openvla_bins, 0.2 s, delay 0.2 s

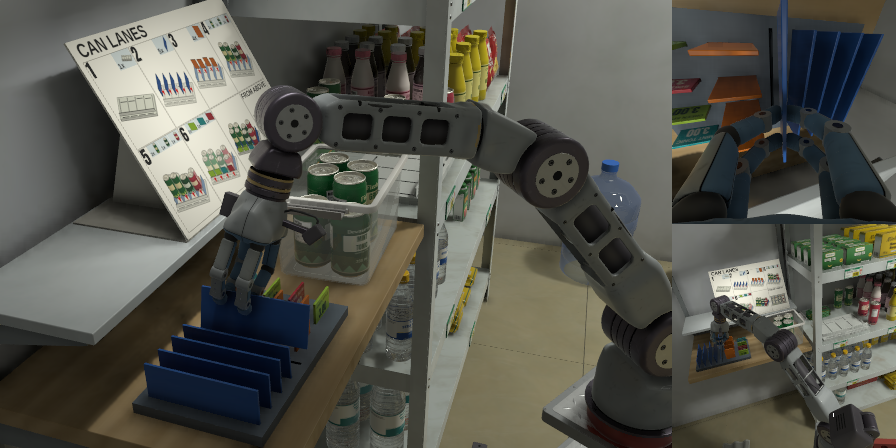R -134 100 946, -29 93 23, -28 14 -95, 0, tips 18 -8 146, 18 7 145, -18 7 145, -18 -8 145. Base. Camera 600, -1 -90 -44

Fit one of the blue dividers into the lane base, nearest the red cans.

164 109 129 136 127 123 0 128 128 128 128 128 128 128 128 128 128 128 128 128 128 128
